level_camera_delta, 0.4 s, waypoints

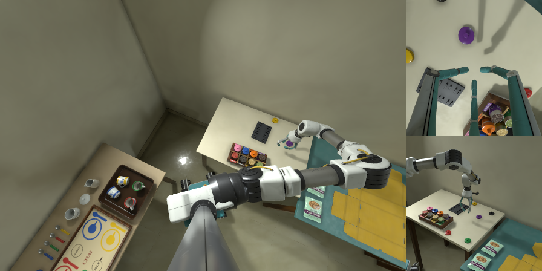R 573 1061 339, 0 100 -1, -43 -1 -90, 33, tips 0 -23 200, 20 12 200, -20 12 199. Base. Camera 1141, -1 93 36, 100 1 0

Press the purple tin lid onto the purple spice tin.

R595531531501508499499t500499500i500500500m500500499 B500500500
